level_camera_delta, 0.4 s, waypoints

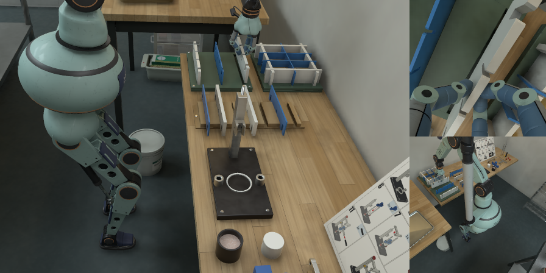R 190 683 1317, -1 99 10, 100 0 9, 4, tips 0 -14 146, 7 5 143, -3 5 145. Base. Camera 1556, 4 64 77, 100 -7 0

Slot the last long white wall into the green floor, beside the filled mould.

R500505499500502502519t500526483i476484480m526481474 B500500500
